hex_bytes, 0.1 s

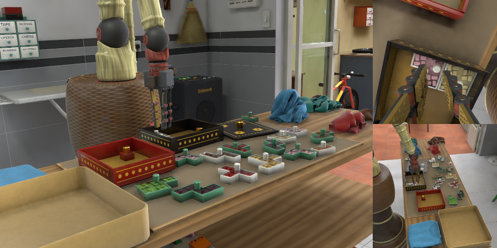R -99 299 1256, 0 100 0, -85 0 52, 26. Base. Camera 398, -1 24 97, 100 4 0

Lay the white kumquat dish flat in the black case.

7CC7157ED80380376AC9B800800800
